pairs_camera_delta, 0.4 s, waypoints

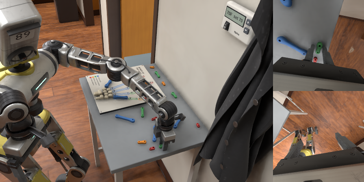R -290 197 728, -1 78 63, -24 61 -76, 110. L 117 238 1131, -2 78 63, 29 61 -74, 28. Base. Camera 910, 1 -78 -63

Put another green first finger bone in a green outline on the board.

R: position x=+0 y=+0 z=+0 | L: position x=+0 y=-5 z=-4 rotation rx=-0.1 ry=+0.7 rz=+0.1 grip=-28 | base forward=-1 left=+0 turn_left=+0.0
